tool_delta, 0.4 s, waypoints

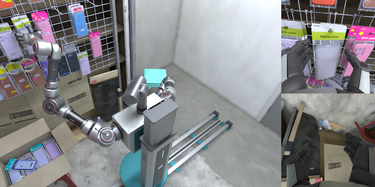R -120 1414 1184, -61 77 20, -31 0 -95, 89, tips 0 -54 145, 23 52 147, 0 53 146, -23 53 146. L -669 533 1067, -67 -1 75, 75 0 67, 93, tips 0 56 145, 23 -54 147, 0 -55 146, -23 -54 146. Base. Camera 1937, 1 69 72, 100 -1 0

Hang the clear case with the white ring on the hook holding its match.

R500500500500500500501t500500500i500500500m500500501r500500501 L498518389490505501501t500500500i500500500m500500500r500500500 B500500500
